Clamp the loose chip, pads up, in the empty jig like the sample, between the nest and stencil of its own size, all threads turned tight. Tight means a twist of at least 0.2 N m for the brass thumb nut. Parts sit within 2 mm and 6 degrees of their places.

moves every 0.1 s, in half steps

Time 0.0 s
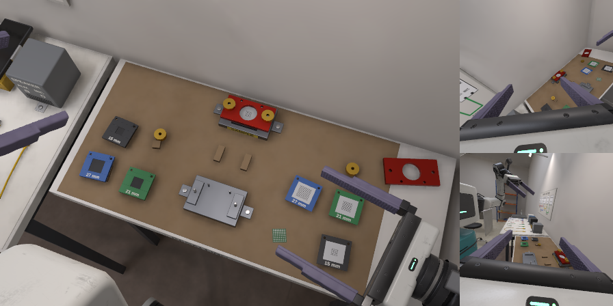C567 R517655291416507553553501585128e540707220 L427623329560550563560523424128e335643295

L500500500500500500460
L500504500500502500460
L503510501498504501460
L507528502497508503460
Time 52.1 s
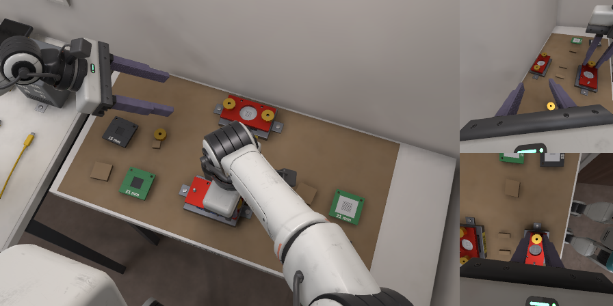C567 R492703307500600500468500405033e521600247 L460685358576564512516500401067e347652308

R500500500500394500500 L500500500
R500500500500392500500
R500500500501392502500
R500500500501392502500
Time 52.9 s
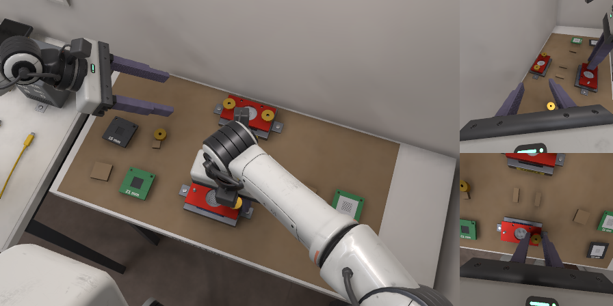C567 R492702307500600500598500478033e534611249 L460685358576564512516500401067e347652308

R500500500500392500500
R500500500500392500500
R499500498500390500500
R500500500500390500500e511518502
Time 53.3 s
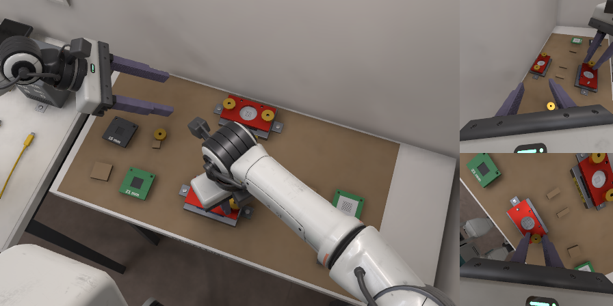C567 R492702307500600500581500558033e538617250 L460685358576564512516500401067e347652308

R498500501498392501500
R498502501498392501500
R500500500501392502500
R502500499500392500500
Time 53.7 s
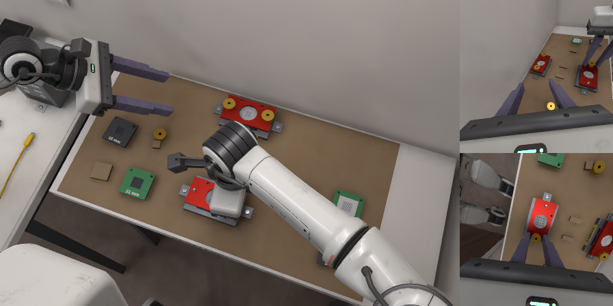C567 R492702307500600500511500599033e540622251 L460685358576564512516500401067e347652308

R500500500500392500500e505514502
R498500501500392500500
R500500500500392500500
R502502499500392500500
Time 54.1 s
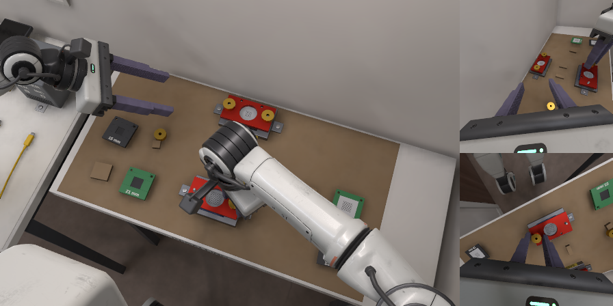C567 R492702307500600500434500575033e542626251 L460685358576564512516500401067e347652308

R500500500500390500500
R500500500500390500500e503510501
R498500501500392500500
R500500500500400500480
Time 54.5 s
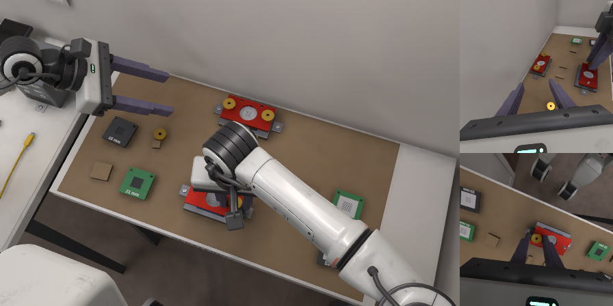C567 R492703307500600500400500502033e543629252 L460685358576564512516500401067e347652308

R500502500500438500500
hold
R500502500499498498500
hold
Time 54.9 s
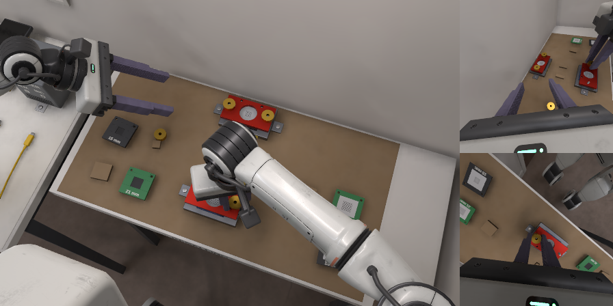C567 R492703307500600500401500484024e543630252 L460685358576564512516500401067e347652308

R502500499500500500500
hold
hold
R502500499500550500500
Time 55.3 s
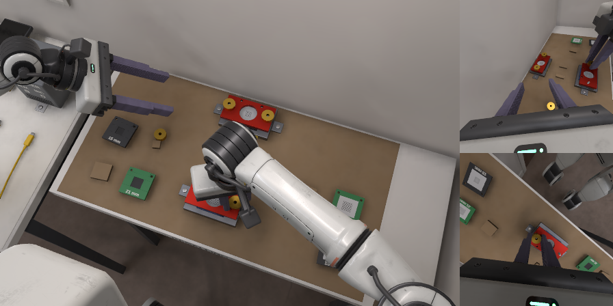C567 R492703307500600500401500489024e543630252 L460685358576564512516500401067e347652308

R502500499500598500500
R500500500500614500500e495480498
R500500500500616500500
R500500500499616498500
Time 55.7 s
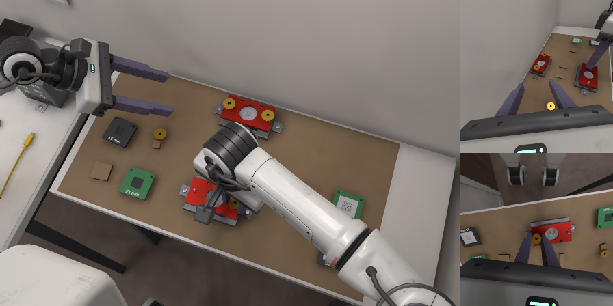C567 R492703307500600500420500561024e542627251 L460685358576564512516500401067e347652308

R500500500499616498500
R500500500500616500500
R500500500500616500500e492476496
R500500500500616500500
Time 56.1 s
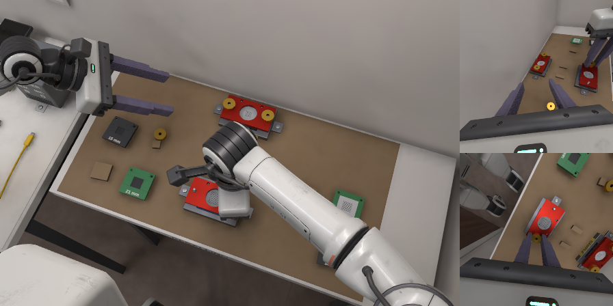C567 R492703307500600500509500600024e541623251 L460685358576564512516500401067e347652308

R500500500500616500500
R501500502500614500500
R501500502500614500500
R501500502499616498500e482472496
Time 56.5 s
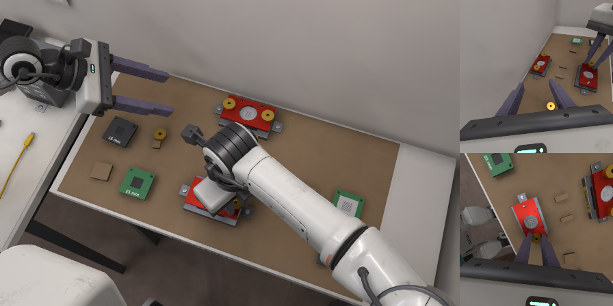C567 R492703307500600500583500557024e539619250 L460685358576564512516500401067e347652308

R501500502499616498500
R501498502500616500500
R501498502502616499500
R501498502501616497500
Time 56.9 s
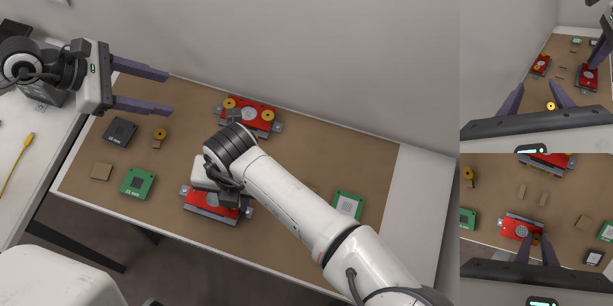C567 R492703307500600500596500471024e535613249 L460685358576564512516500401067e347652308

R501498502499616498500e475470496
R501498502499616498500
R503498501501614497500
R503498501501614497500
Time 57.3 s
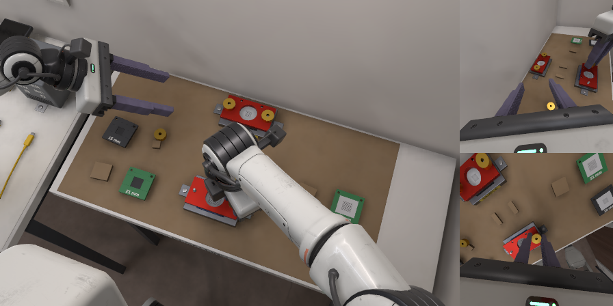C567 R492703307499600500538500408024e530607248 L460685358576564512516500401067e347652308

R503498501499616498500
R503498501499616498500e459470494
R503498501499608498510
R503498501499566498509
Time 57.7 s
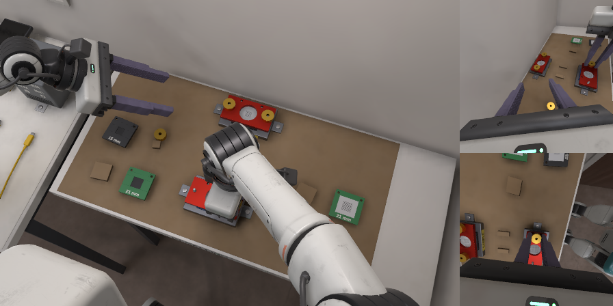C567 R492703307499600500459500409024e523601247 L460685358576564512516500401067e347652308

R503498501499522498500
hold
R499500498500492500500
R499500498500452500500
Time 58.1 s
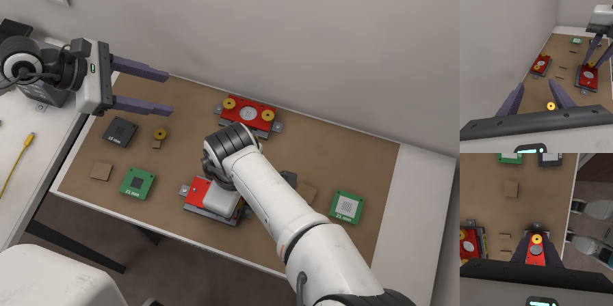C567 R492703307500600500457500410033e522600247 L460685358576564512516500401067e347652308

R499502498500410500500
R500502500500394500500
R500500500500392500500
R500500500500390500500
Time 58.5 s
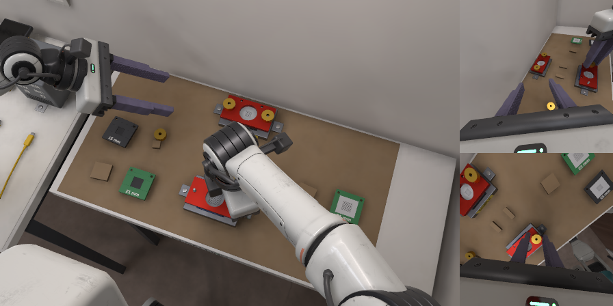C567 R492703307500600500530500405033e529606248 L460685358576564512516500401067e347652308

R500500500500390500500
R500500500500390500500
R500500500500392500500
R500500500500392500500e515520505
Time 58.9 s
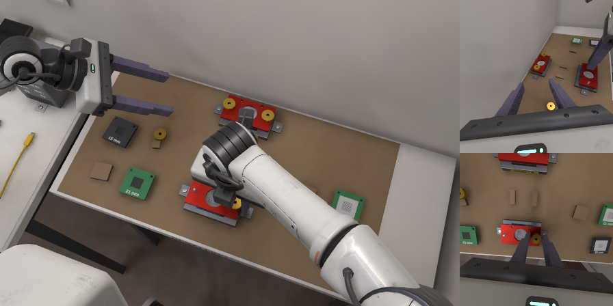C567 R492703307500600500595500469033e534612249 L460685358576564512516500401067e347652308

R500500500500390500500
R498500501500390500500
R500502500500392500500
R500500500500392500500
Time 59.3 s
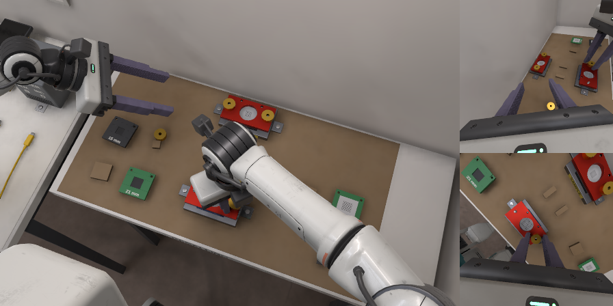C567 R492703307500600500586500551033e538617250 L460685358576564512516500401067e347652308

R500500500498390501500
R500500500498390501500e508520504
R500500500500392500500
R500500500500392500500
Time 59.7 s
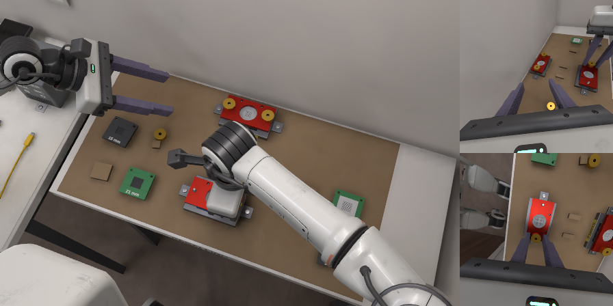C567 R492703307500600500519500598033e540622251 L460685358576564512516500401067e347652308

R500502500500390500500
R500500500500390500500e505514502
R499500498498390501500
R500500500498390501500
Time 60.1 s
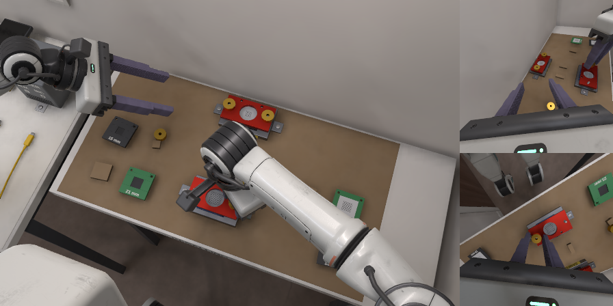C567 R492703307500600500448500585033e542626251 L460685358576564512516500401067e347652308

R500500500500392500500
R500500500500392500500
R500500500500390500500e503510501
R500500500500390500500
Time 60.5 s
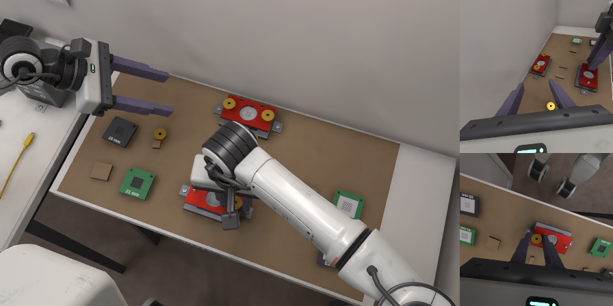C567 R492703307500600500400500507033e543629252 L460685358576564512516500401067e347652308

R500500500500398500480
R500502500500438500500
R500502500500480500500
hold
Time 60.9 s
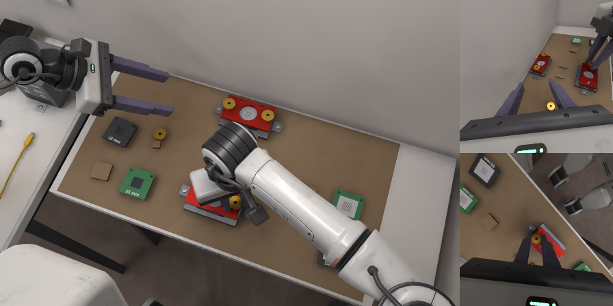C567 R492703307500600500405500469025e543631252 L460685358576564512516500401067e347652308

R502500499500500500500
hold
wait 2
R502500499500546500500
R502500499500594500500e496484500
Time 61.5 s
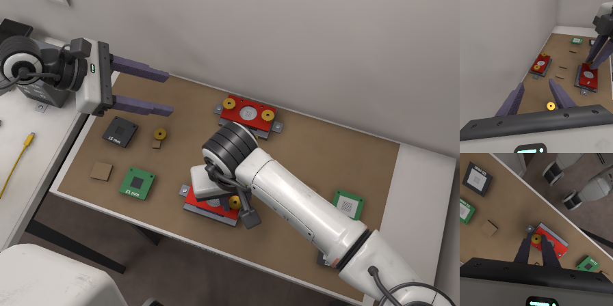C567 R492703307500600500401500483025e543631252 L460685358576564512516500401067e347652308

R500500500500610500500
R500500500500610500500
R500500500500610500500
R500500500500610500500
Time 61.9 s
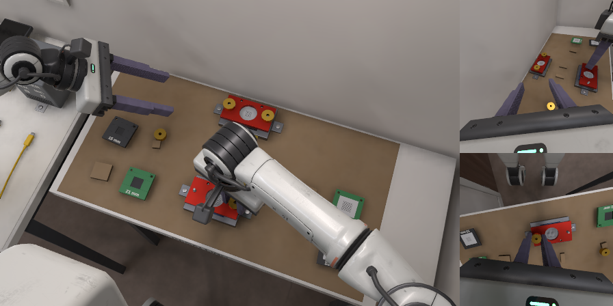C567 R492703307500600500422500562025e543628252 L460685358576564512516500401067e347652308

R500500500500610500500e491480499
R500500500500608500500
R500500500500608500500
R500500500500610500500
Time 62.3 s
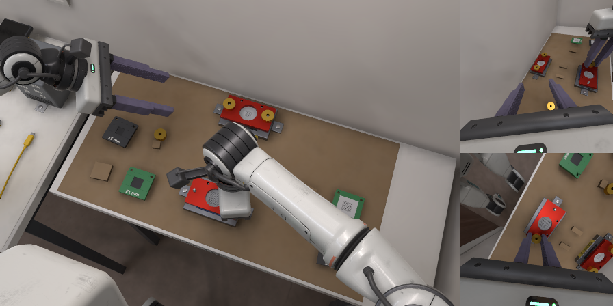C567 R492703307500600500505500600025e541624251 L460685358576564512516500401067e347652308

R501500502500610500500e489480500
R501500502500610500500
R501500502500610500500
R501500502500608500500e486474497
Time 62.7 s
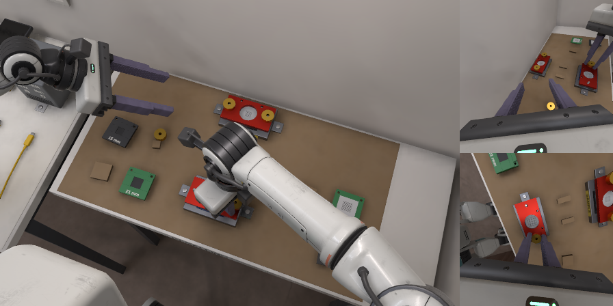C567 R492703307500600500571500570025e539620251 L460685358576564512516500401067e347652308

R501500502500610500500
R501500502500610500500
R501500502500610500500
R501500502499610498500
